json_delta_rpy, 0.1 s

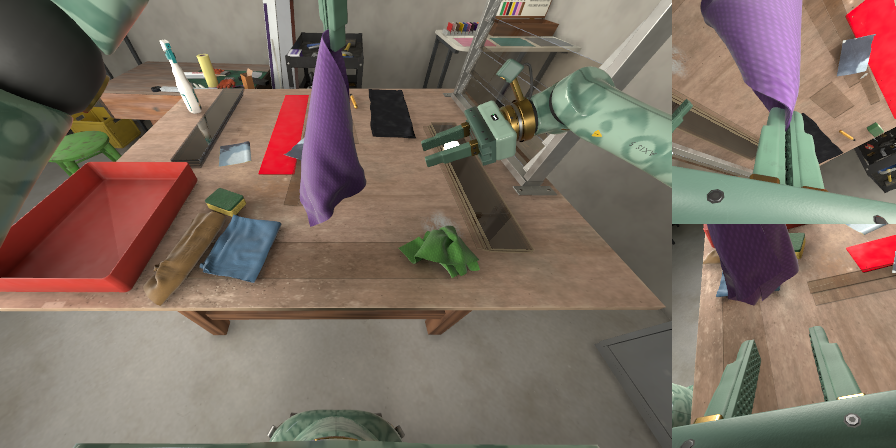R 575 -182 246, 10 87 -48, 100 -8 5, 40. L 576 3 422, 41 -6 -91, 73 63 28, 2. Base. Head 0 50. Camera 183 0 496, 64 0 -77, 0 -100 0

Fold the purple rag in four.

{"left": {"position": {"x": 0.2, "y": -1.2, "z": 0.0}, "rotation": {"roll": 1.5, "pitch": -0.4, "yaw": -3.3}, "grip": 0.00}}
